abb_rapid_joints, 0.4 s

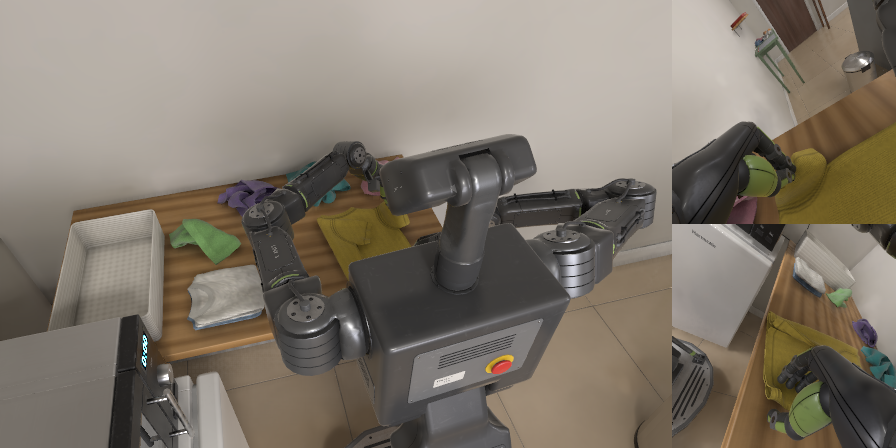R joints 63 65 -87 136 67 -47 1, 301 -126 920, -1 -1 -100, 31 95 -1, 36, tips 15 21 124, 21 72 126, 4 72 125, -13 73 122, -28 75 109. L joints 78 6 -81 63 99 -57 -37, 525 -121 970, 0 -6 -100, -6 100 -6, 0, tips 15 -42 124, 21 -48 125, 7 -50 127, -13 -47 121, -28 -49 110. Torso joints 467. Base. Camera -364 276 1863, 68 -18 -71, -29 -96 -3
T_ROB_R: MoveAbsJ [63.4,64.7,-87.1,136.4,66.5,-47.5,0.7], vmax, fine, tool0;
T_ROB_R: g_MoveTo 35.9;
T_ROB_R: Set_thumb [14.8,21.2,124.4];
T_ROB_R: Set_index [20.8,72.1,125.8];
T_ROB_R: Set_middle [4.2,72.1,125.1];
T_ROB_R: Set_ring [-12.7,73.0,121.8];
T_ROB_R: Set_little [-27.8,75.0,109.1];
T_ROB_L: MoveAbsJ [77.6,5.7,-81.3,62.8,99.1,-56.5,-37.2], vmax, fine, tool0;
T_ROB_L: g_MoveTo 0.0;
T_ROB_L: Set_thumb [15.4,-42.4,124.5];
T_ROB_L: Set_index [21.4,-48.5,125.1];
T_ROB_L: Set_middle [6.6,-49.9,126.6];
T_ROB_L: Set_ring [-12.7,-47.3,121.1];
T_ROB_L: Set_little [-28.0,-48.7,109.6];
Set_torso [466.8];
Set_base [0.0,0.0,0.0];

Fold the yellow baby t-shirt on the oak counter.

T_ROB_R: MoveAbsJ [62.4,64.5,-87.5,135.6,65.5,-46.7,0.5], vmax, fine, tool0;
T_ROB_R: g_MoveTo 36.0;
T_ROB_R: Set_thumb [14.9,21.3,124.5];
T_ROB_R: Set_index [20.7,72.0,125.8];
T_ROB_R: Set_middle [4.2,72.2,125.1];
T_ROB_R: Set_ring [-12.6,73.1,121.7];
T_ROB_R: Set_little [-27.5,74.8,109.0];
T_ROB_L: MoveAbsJ [77.6,5.6,-81.3,62.6,99.2,-56.6,-37.3], vmax, fine, tool0;
T_ROB_L: Set_thumb [20.5,-78.9,103.7];
T_ROB_L: Set_index [18.5,-27.7,114.4];
T_ROB_L: Set_middle [4.8,-37.1,119.5];
T_ROB_L: Set_ring [-12.7,-47.2,121.1];
T_ROB_L: Set_little [-27.6,-49.6,109.5];
